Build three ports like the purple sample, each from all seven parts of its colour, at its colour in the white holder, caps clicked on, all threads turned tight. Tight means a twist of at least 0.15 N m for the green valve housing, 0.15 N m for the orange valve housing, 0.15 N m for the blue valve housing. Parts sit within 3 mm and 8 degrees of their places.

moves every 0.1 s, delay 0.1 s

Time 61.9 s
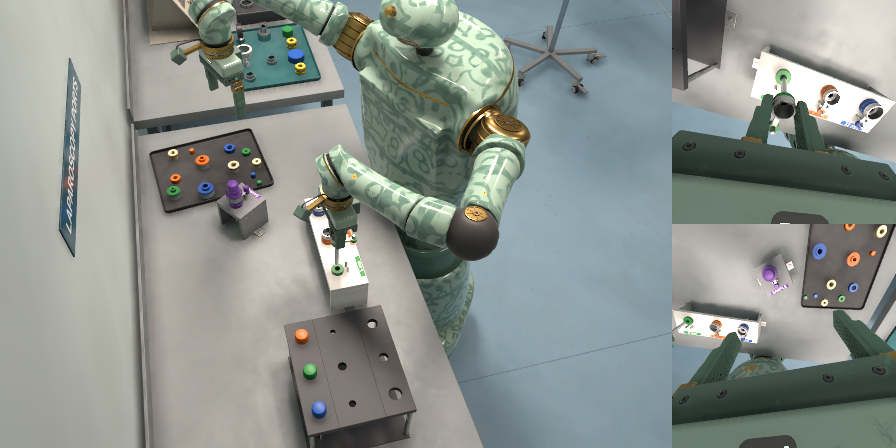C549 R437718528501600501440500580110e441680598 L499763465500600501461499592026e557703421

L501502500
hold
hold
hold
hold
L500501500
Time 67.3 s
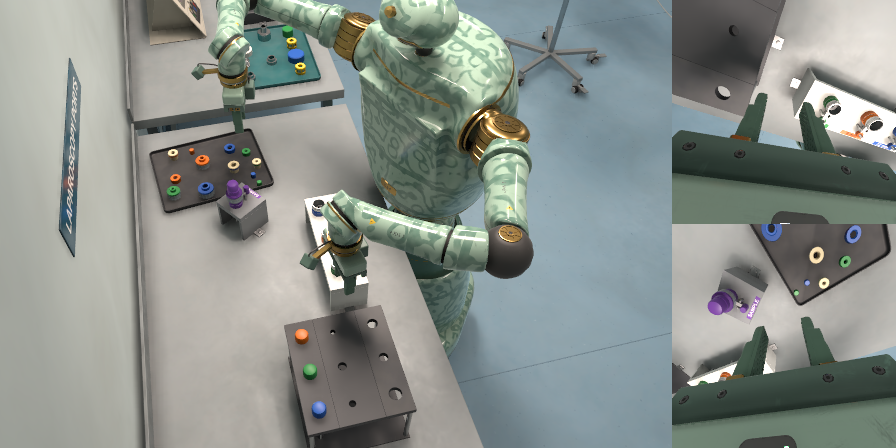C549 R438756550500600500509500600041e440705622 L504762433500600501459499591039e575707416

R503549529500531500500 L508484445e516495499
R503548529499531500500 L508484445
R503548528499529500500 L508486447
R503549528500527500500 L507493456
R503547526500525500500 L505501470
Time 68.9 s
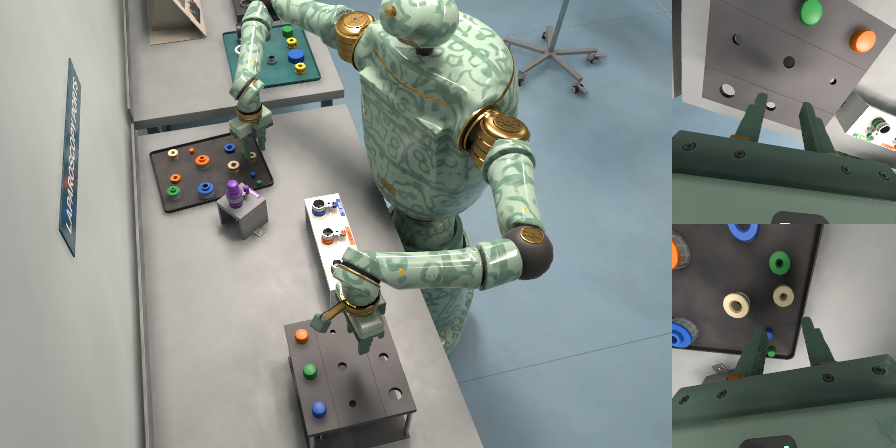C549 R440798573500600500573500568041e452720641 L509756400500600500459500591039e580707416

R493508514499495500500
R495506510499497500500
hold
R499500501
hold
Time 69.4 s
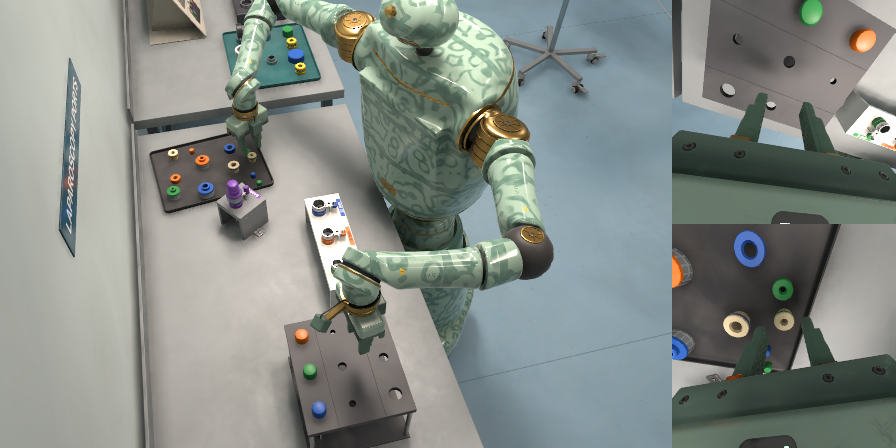C549 R437801578500600499569500572041e454719644 L509756400500600500459500591039e580707416

hold
R501506500
R501512500
R501513500
R500511500
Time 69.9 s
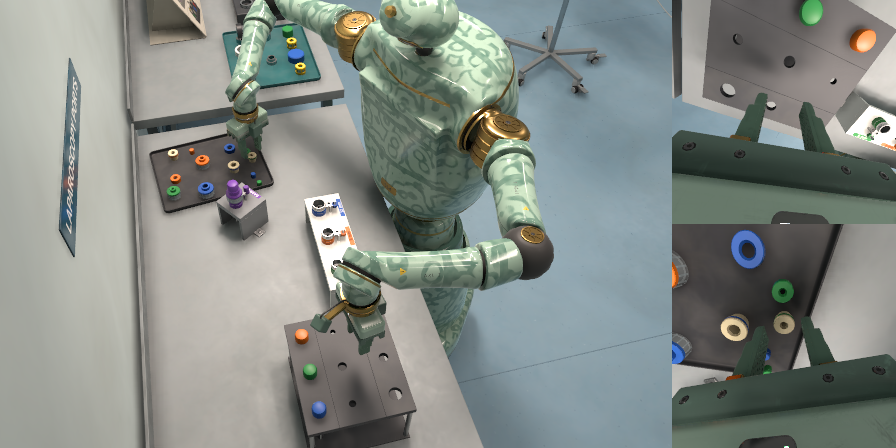C549 R437805578500600500569500572041e453720643 L509756400500600500459500591039e580707416

R500506500
hold
R501500501
hold
R500500500500500500482
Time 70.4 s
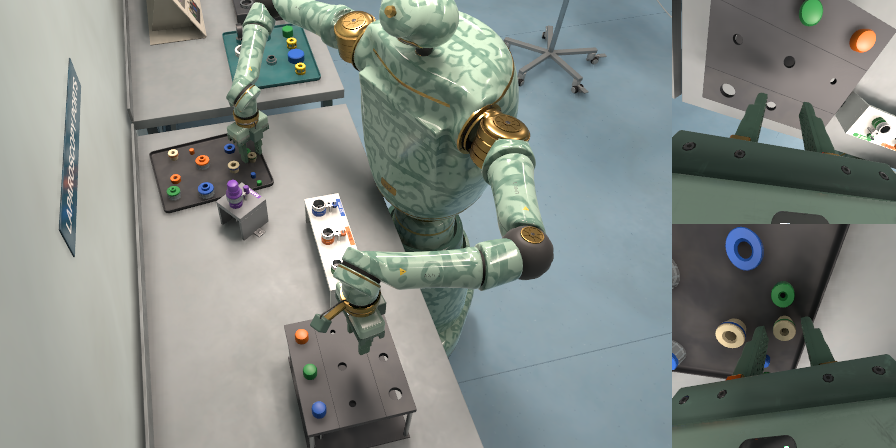C549 R437807578500600500569500572041e452721642 L509756400500600500459500591039e580707416

hold
hold
hold
R501497500
R503485497
R506473490500499501500
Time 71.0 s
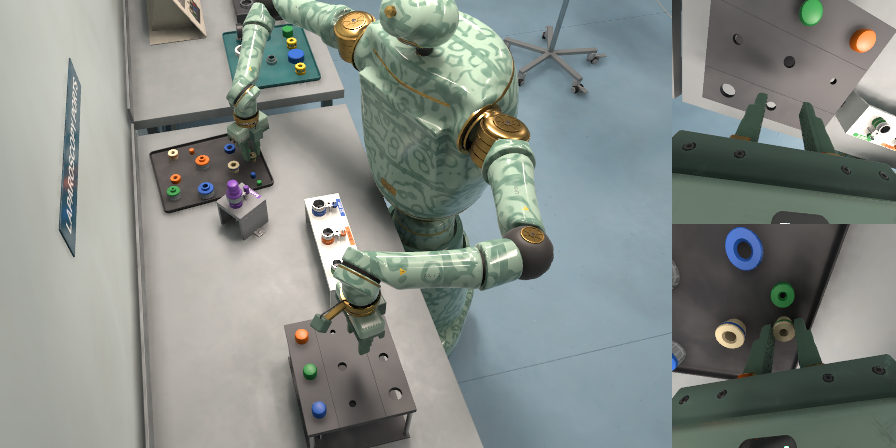C549 R437806578500600500569500572025e453720643 L509756400500600500459500591039e580707416

R514469474500498500500
R523472458501498500500e475496471
R527477449501498500500
R528482447500498500500
R530485447500497499500
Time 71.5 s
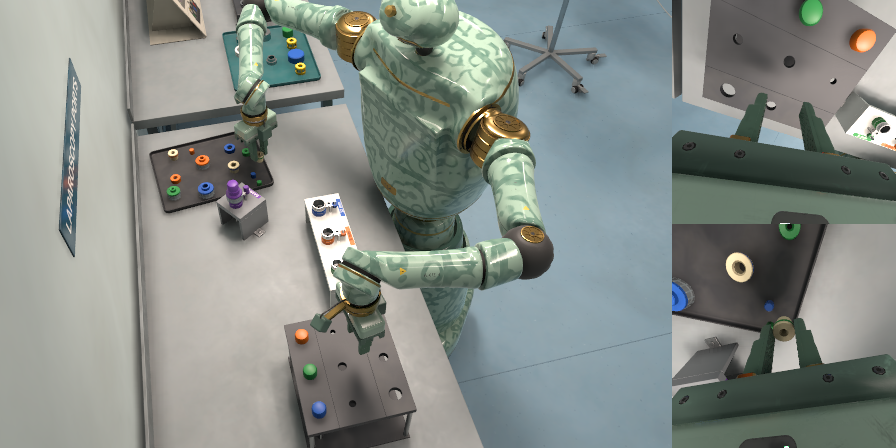C549 R448791558499600500567500575025e440719625 L509756400500600500459500591039e580707416

R530485447500497499500
R529485446500498500500
R529485445499498500500
R529484446499497500500
R529484447500497500500
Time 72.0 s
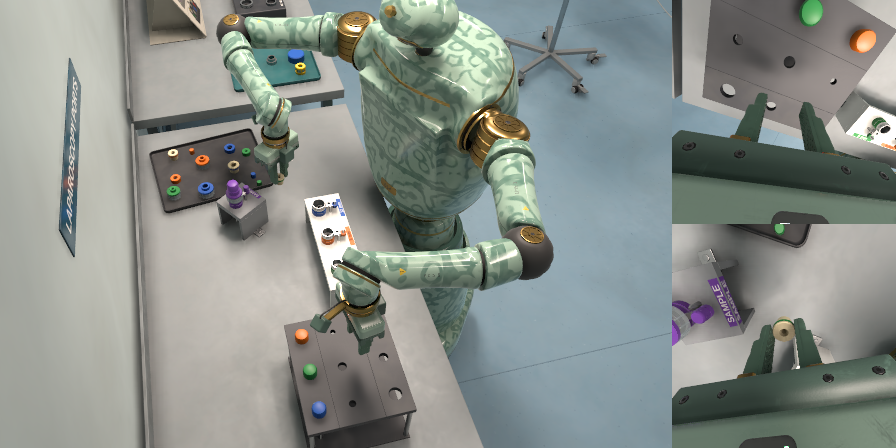C549 R465783528499600500563500578025e432718588 L509756400500600500459500591039e580707416

R529485446500497499500
R529485445499497499500
R529484446499497500500
R529484446499497500500
R529485445499498500500
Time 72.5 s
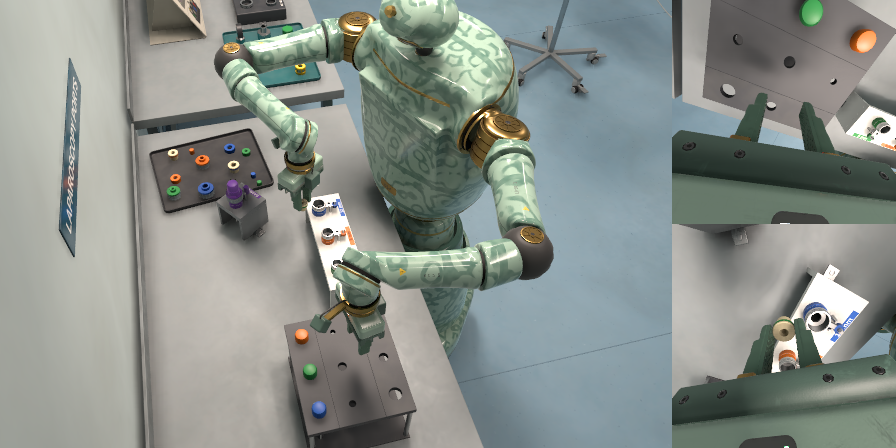C549 R481774498500600501559499581025e441714553 L509756400500600500459500591039e580707416

R528486445499498500500
R528490446499498500500
R527497448499498500500
R519509461499498500500
R510517477
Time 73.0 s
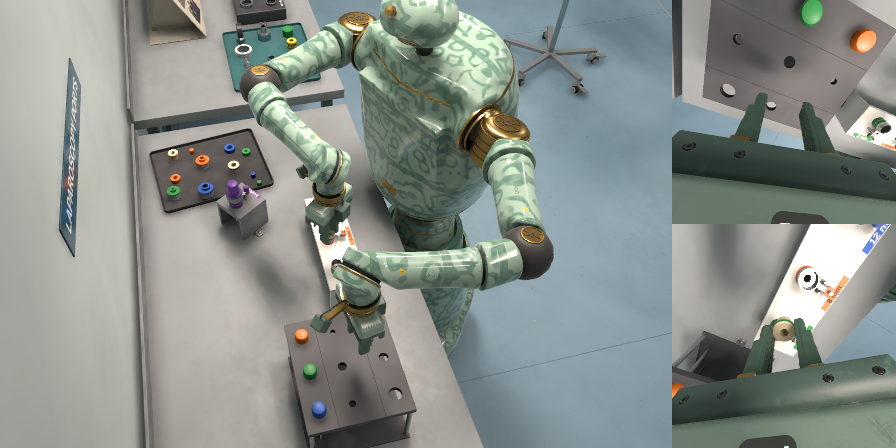C549 R498770469500600502556499583025e461711529 L509756400500600500459500591039e580707416

R503513490
hold
hold
R499500501499500500500
hold
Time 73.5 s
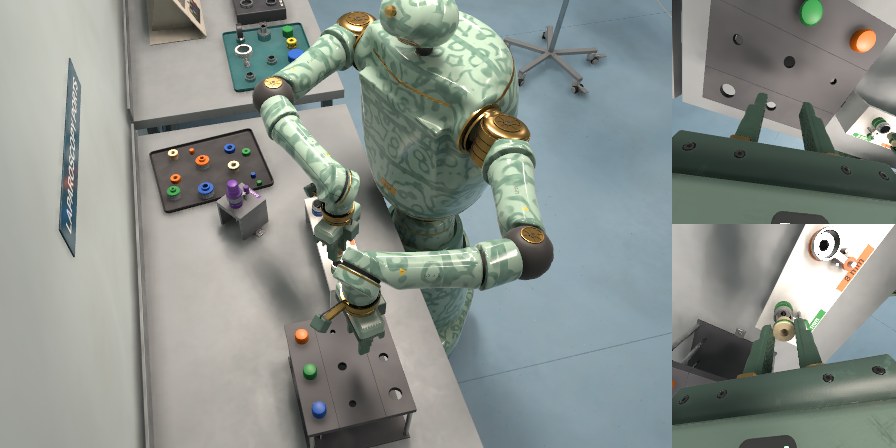C549 R499774465500600501555500583025e463714527 L509756400500600500459500591039e580707416

hold
R501506499
R501512499
R501513499
R500510500
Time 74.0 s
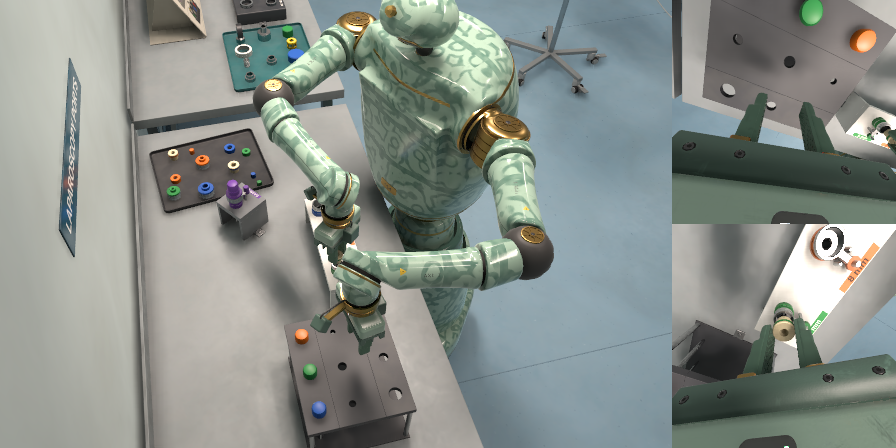C549 R499779465500600500555500583025e463716527 L509756400500600500459500591039e580707416

R500505501
hold
hold
R500501501500500500509
hold
hold
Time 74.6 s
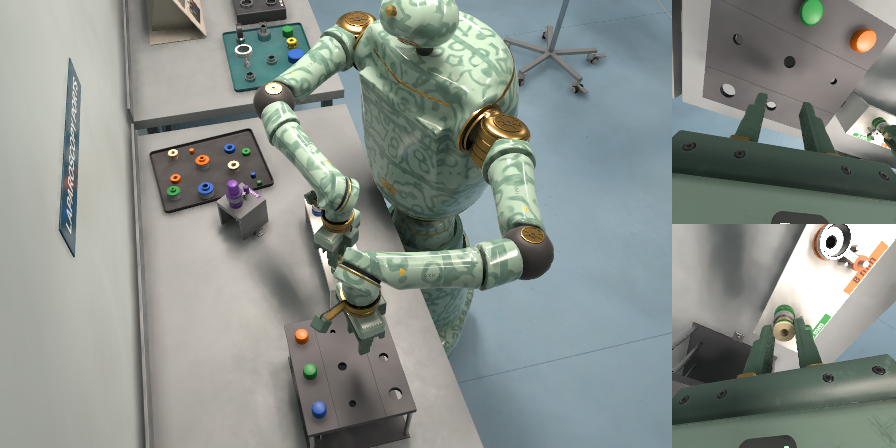C549 R499780465500600500555500583034e463717527 L509756400500600500459500591039e580707416

hold
R501496500
R501490500
R501490500
R500495500
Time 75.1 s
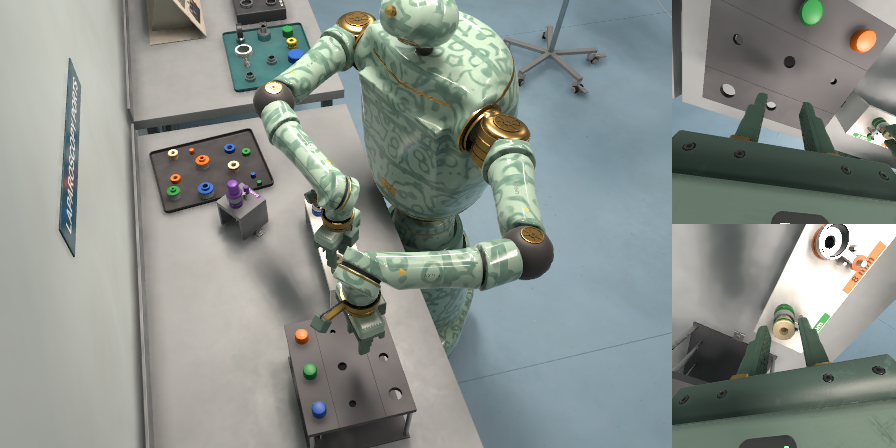C549 R499778465500600500555500583034e463715527 L509756400500600500459500591039e580707416

R500498500
hold
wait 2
R501499501500500500480
hold
hold
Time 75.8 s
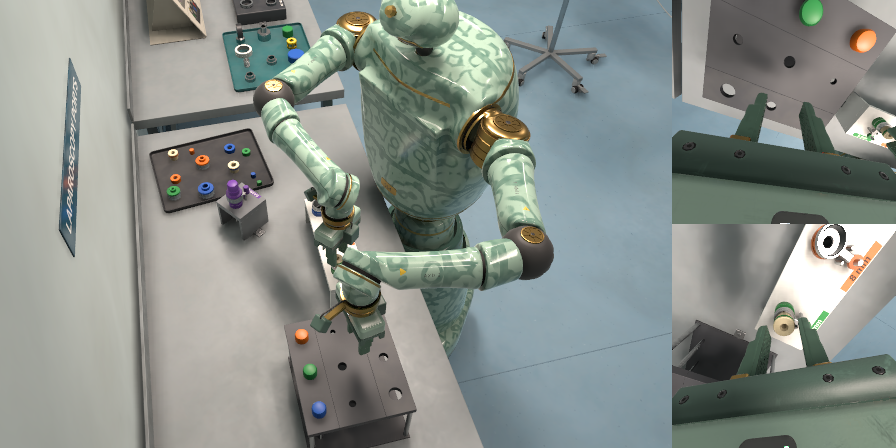C549 R499777465500600500555500583014e463715527 L509756400500600500459500591039e580707416

hold
R500501500
R500505500
R500508501
R500508501
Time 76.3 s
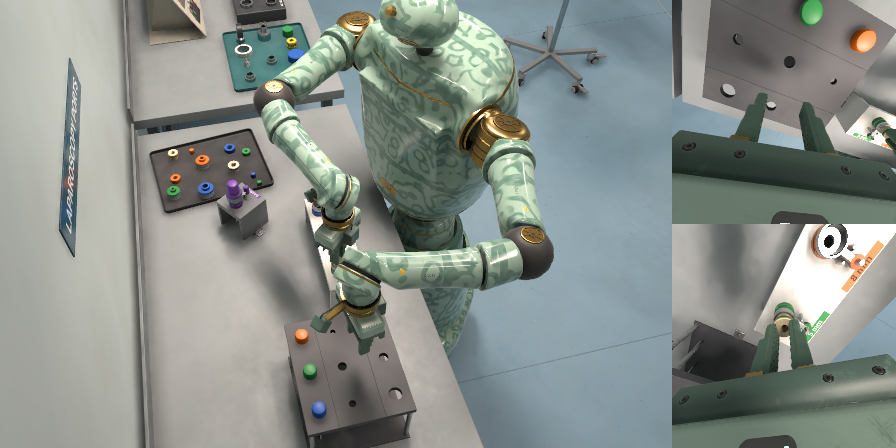C549 R499778465500600500555500583014e463716527 L509756400500600500459500591039e580707416

R500510501
R500511500
R500512500
R500513501
R499515501
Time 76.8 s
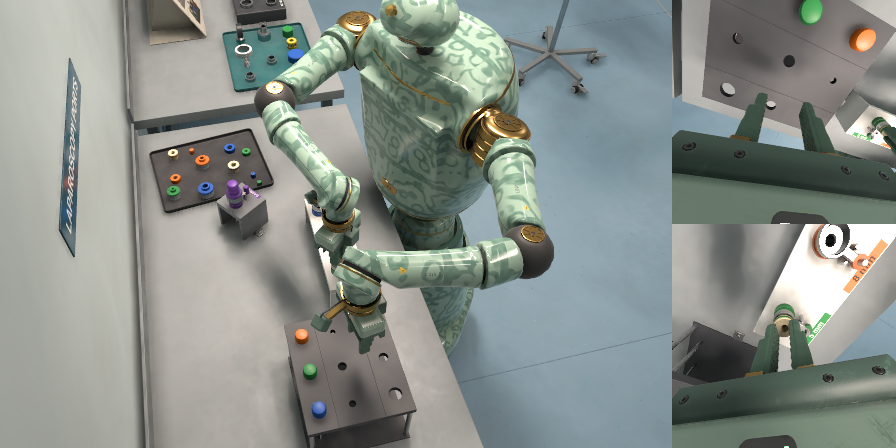C549 R500780465500600500556501583014e464717527 L509756400500600500459500591039e580707416

R499514501e500512500
R499514501
hold
hold
R499508501
R499502501
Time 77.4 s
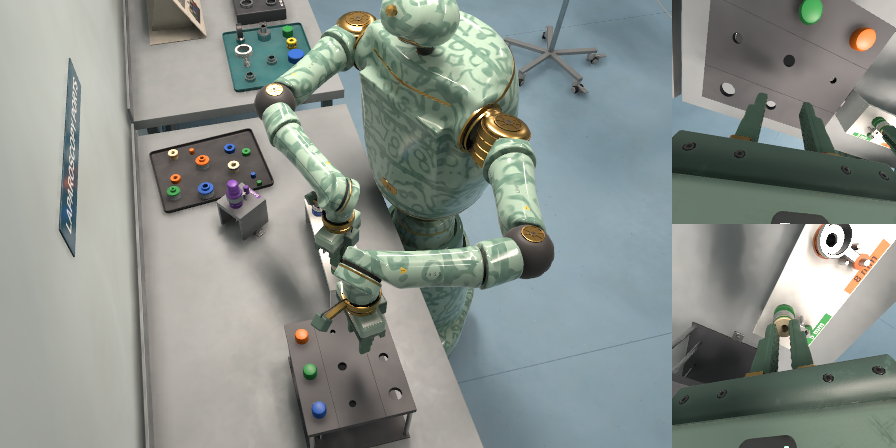C549 R500780465500600500555500583014e464718527 L510756400500600500459500591039e580707416

R500498501
R500495501 L500499501
R500494501
hold
hold
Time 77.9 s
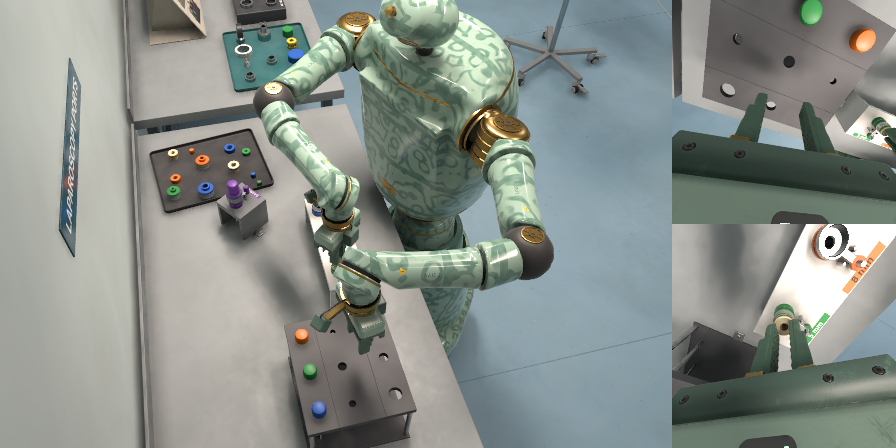C549 R499779465500600500555500583014e463717527 L509756400500600500459500591039e580707416

hold
R500485501500500500536
R500468502
R496453504
R491444508
R482444514
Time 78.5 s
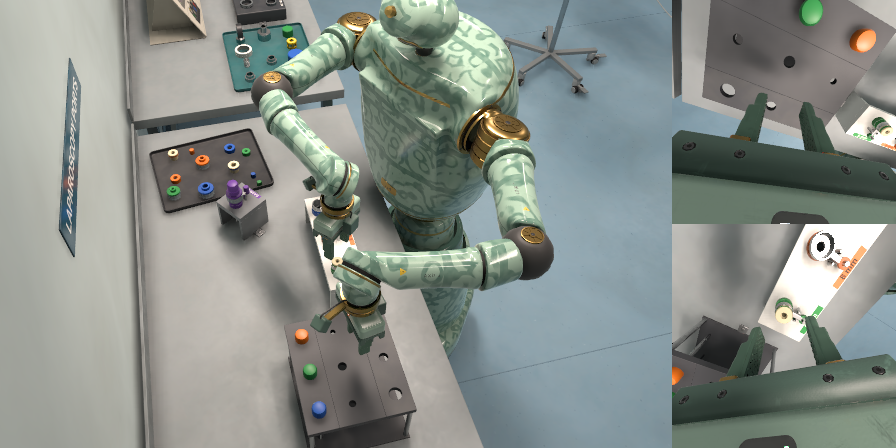C549 R498763466500600500555500583050e462704530 L509756400500600501459499591039e580707416

R474450520e484471522
R465462526
R457474532
R452487536
R450499536
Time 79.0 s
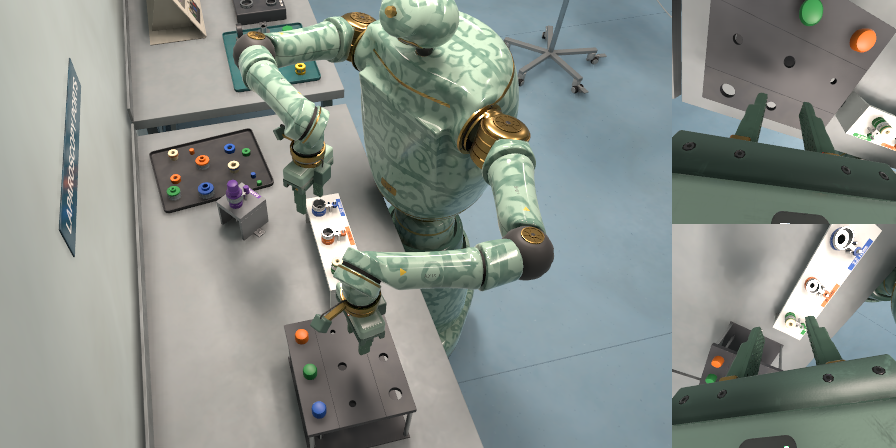C549 R479741479500600499555501583050e448693547 L509756400500600501459499591039e580707416

R449507536
R450514536
R451519536e480515543
R452521535
R453524534500500500500
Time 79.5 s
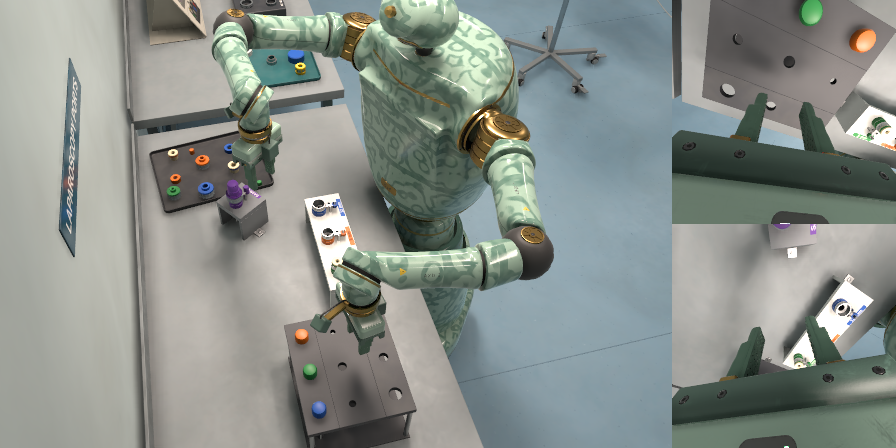C549 R451748498500600500555500583050e436698571 L509756400500600500459499591039e580707415

R454525533
R455525533
R454525533
R454525533
R455525533
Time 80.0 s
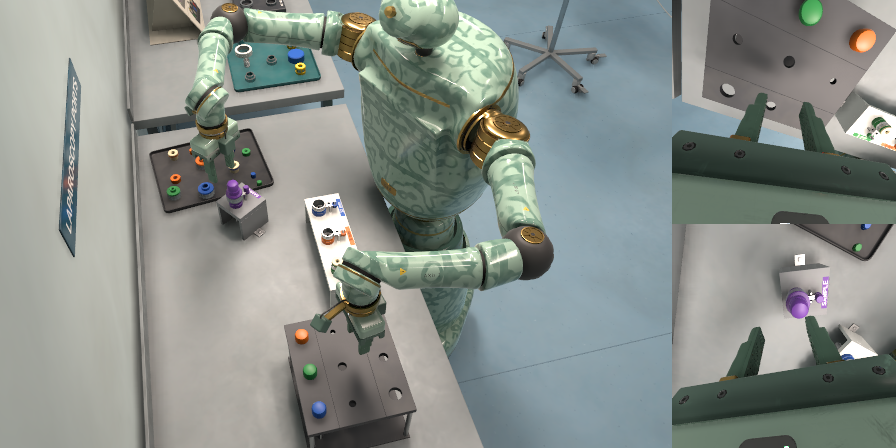C549 R425762516501600500555500583050e433706590 L509756400500600500459500591039e580707415

R455526533
R454526532
R455528531
R457530530
R460536528
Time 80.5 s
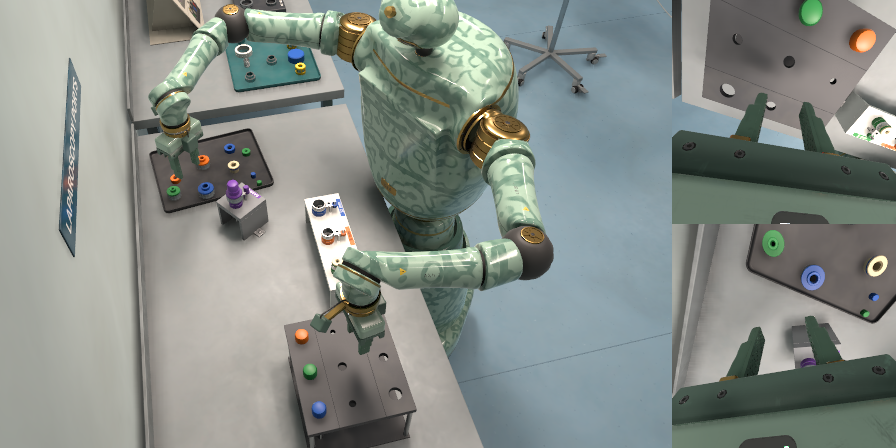C549 R399777534501600500555500583050e432713598 L509756400500600500459500591039e580707415

R466540524
R477537516
R488530507
R496517502
hold
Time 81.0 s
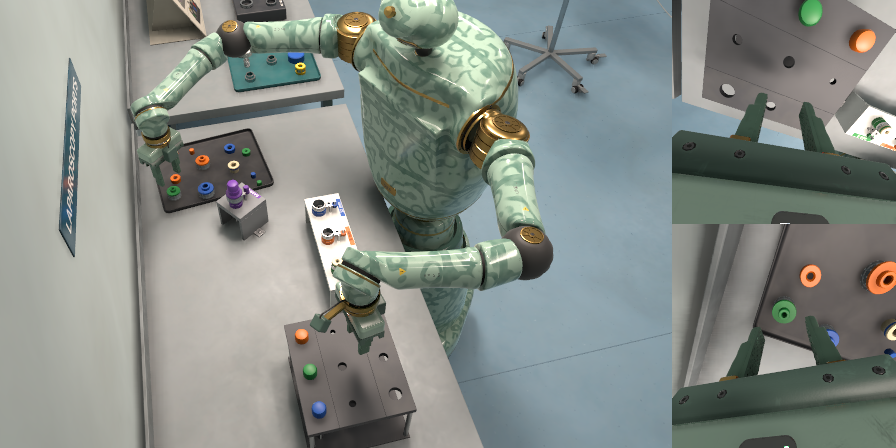C549 R386796543501600500555499583050e432722595 L509756400500600500459500591039e580707415

hold
hold
hold
R500500500
R501506500
R502517499
